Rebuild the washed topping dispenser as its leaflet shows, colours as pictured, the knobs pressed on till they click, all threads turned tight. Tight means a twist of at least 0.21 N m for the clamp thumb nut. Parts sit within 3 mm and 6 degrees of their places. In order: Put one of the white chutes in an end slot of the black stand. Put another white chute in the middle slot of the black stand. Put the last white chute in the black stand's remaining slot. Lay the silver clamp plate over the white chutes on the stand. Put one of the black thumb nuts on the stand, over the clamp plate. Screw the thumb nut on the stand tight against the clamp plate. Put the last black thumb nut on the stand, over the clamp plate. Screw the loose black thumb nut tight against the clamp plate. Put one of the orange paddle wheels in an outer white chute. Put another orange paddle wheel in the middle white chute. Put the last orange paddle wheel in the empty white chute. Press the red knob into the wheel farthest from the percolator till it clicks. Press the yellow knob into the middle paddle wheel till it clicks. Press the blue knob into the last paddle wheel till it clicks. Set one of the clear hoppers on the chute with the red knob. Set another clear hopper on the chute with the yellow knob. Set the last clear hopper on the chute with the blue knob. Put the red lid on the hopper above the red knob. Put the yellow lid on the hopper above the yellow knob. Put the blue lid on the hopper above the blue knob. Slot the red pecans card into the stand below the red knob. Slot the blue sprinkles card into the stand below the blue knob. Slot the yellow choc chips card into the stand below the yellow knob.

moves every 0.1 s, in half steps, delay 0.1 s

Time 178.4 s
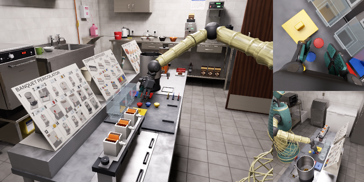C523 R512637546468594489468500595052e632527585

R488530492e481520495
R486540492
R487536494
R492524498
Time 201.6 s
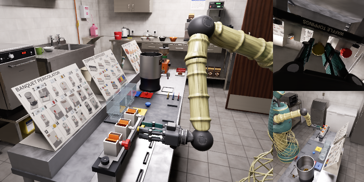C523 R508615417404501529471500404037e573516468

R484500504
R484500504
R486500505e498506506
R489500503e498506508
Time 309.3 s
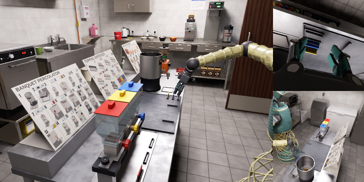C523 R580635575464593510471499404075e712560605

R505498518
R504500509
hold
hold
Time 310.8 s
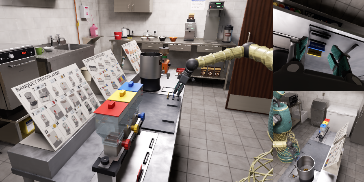C523 R579638580465593511470500404075e714562605

R491522502
R494514500
hold
hold
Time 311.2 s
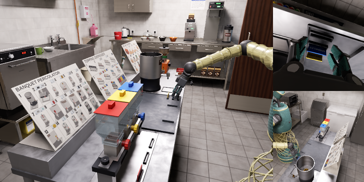C523 R577643581465593511470500404075e710558605

R501500498500500500473
hold
hold
hold
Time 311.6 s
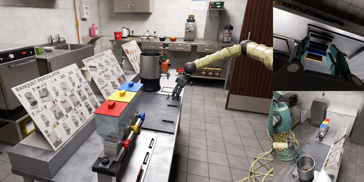C523 R577644581464593511470500405059e709558605

hold
hold
R501492498
R501484498
R501476498
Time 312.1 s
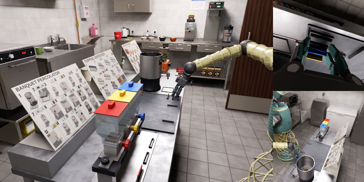C523 R577642581465593511470500404059e710559605

R499474498
R494476490
R491480479
R485482463
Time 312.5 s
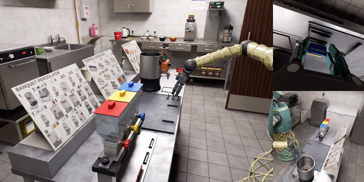C523 R577638579464593511470500404059e710559605

R479482447
R472484428
R468484412
R462488403e408436496
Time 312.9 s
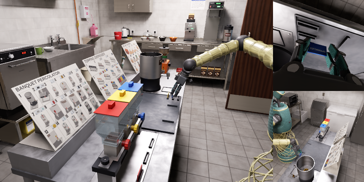C523 R571634564465593512470501405059e696546605

R460494398
R461500394
R461498394
R460496396e390456470
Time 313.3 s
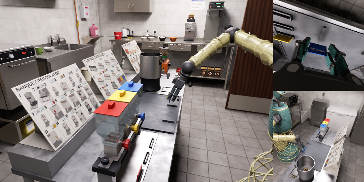C523 R562634542465593512470501405059e672532601

R460496396e390464464
R460498396e387468457
R460498396e390470453
R460498396e392474448
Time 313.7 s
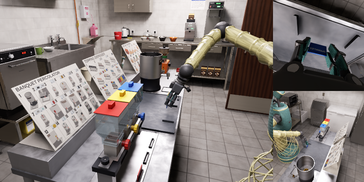C523 R555633522465593512470501405059e653526594

R462498396e396480442
R462498396e400482440
R460498396e402486434
R458498395e405490430
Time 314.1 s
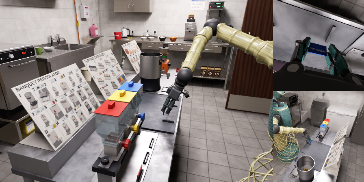C523 R547633500465593512470501405059e629521581

R460500396e410494428
R462498396e415494425
R462498396e420498422
R460498396e424502421
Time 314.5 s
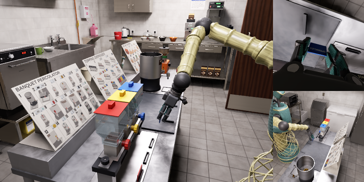C523 R537633475465593512470501405059e605519561

R460500396e428502416
R461498400e435502418
R464500403e441506420
R469506417e451512430
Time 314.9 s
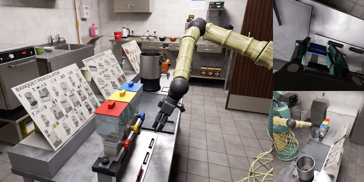C523 R529633453465593512470501405059e591520543

R475512431e460514441
R481514449e470514457
R487516465e478514467
R493514481e486512482
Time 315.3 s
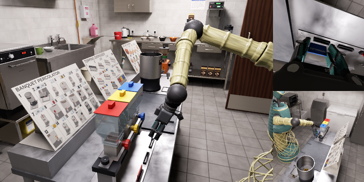C523 R524636441465593511470501405059e583523532

R496510491
R499506498
hold
hold
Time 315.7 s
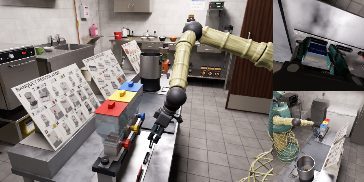C523 R524638440465593511470500404059e582524531

hold
hold
hold
R502500501
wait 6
R499508502
R499516502
R500520500
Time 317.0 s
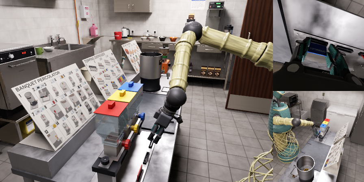C523 R524639441465593511470500404059e582524531

R500518500
R500516500e496514499
R500514500e496514499
R500510500e498512501
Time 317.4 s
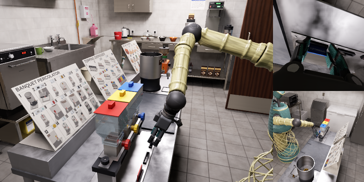C523 R524643441465593511470500404059e581527530

Re499502498
hold
hold
R500500500500500500513
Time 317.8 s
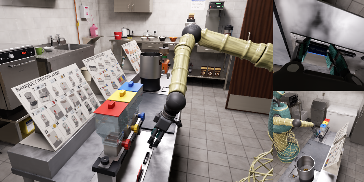C523 R524644441464593511470500404059e581527530

hold
hold
hold
hold
hold
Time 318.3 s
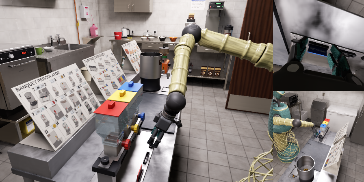C523 R524644441464593511470500404072e581527530

R505486497
R511472497
R519460505e515474514
R525454515e522472525
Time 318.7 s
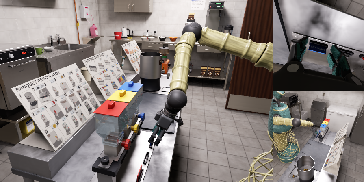C523 R526639441464593511470500404072e583524532

R530452533e533468540
R534456549e542468553
R537466570e551472564
R534480586e558484576
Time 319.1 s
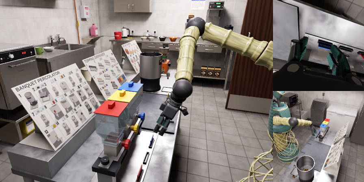C523 R533630451464593511471500404072e592517543

R533494598e564496584
R532502604e568500583
R531506606e573504582
R531504606501502498503e577508581
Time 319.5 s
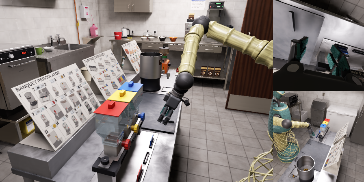C523 R540629473464593511471500404072e607517561

R531504606501500498503e582510579
R531506608e587512576
R531506606502500501500e590512572
R531506606e593518569
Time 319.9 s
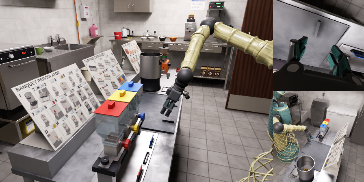C523 R547630496464593511471500404075e626519578

R531506606e597518564
R531504606e600520559
R531504606e603524555
R531504606e606528552
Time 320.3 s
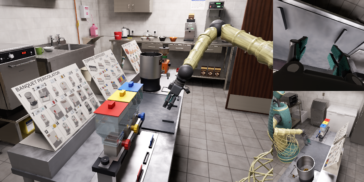C523 R553632520464593511471500404075e648524592

R531506606e604532545
R531506606e603536539
R531506606e606540535
R532504604e602542528
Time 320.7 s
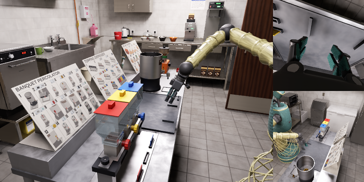C523 R560633543464593511471500404075e671533601

R531504606e601548524
R532504604
R531504600
R527504590
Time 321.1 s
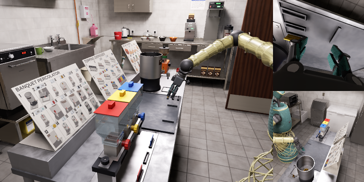C523 R566634565464593511471500404075e692543605

R522504579
R519504565
R515500550
R511500534
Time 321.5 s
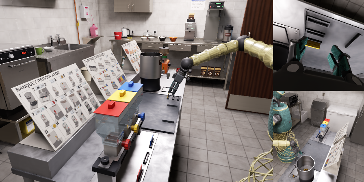C523 R571635580464593511471500404075e704552605

R505500520
R501500511
R501498502500500500500
hold
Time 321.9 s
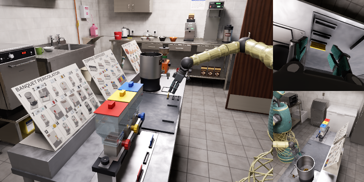C523 R572635583464593511471500404075e706554605

hold
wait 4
R499498498
hold
hold
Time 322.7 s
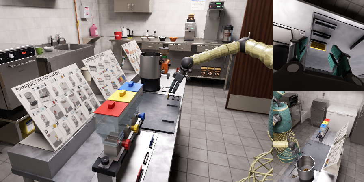C523 R571635583464593511470500404075e706553605

hold
R490522499
R479542501
R481542501
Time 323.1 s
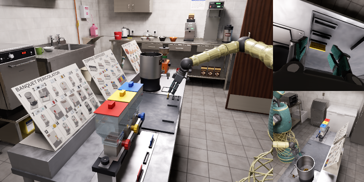C523 R569639583464593511471500404075e701550606

R487530501
R496514501
hold
hold
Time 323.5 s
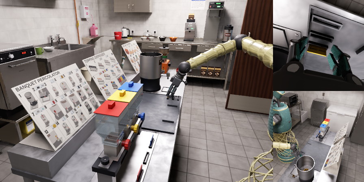C523 R568644584464593511471500404075e698548605

R501498498500500500473
hold
hold
R501500498
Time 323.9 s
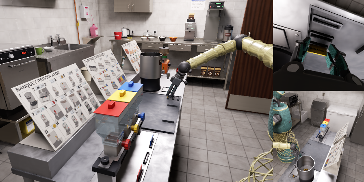C523 R568643584464593511470500404059e698548605

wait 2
R501492498
R501486498
R500478500e508510500
R499474498
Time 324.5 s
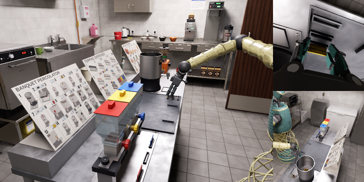C523 R568642584464593511471500404059e699549606

R497476489
R493480479
R487482463
R484480446
